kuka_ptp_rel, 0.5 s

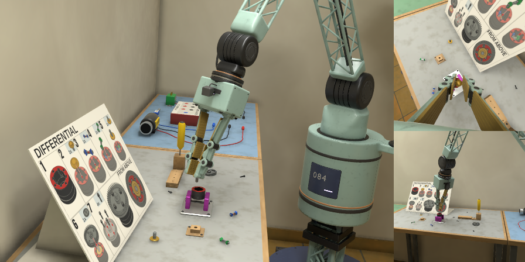R joints 2 33 110 -4 17 4, 860 -40 118, 36 -4 -93, -6 -100 2, 21. Torso joints 49. Base. Camera 1839 758 584, -74 -61 -28, -65 76 7

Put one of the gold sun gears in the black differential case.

PTP_REL {A1 -0.42, A2 -0.06, A3 -0.01, A4 1.01, A5 -0.04, A6 -1.16}
GRIP(0.0)
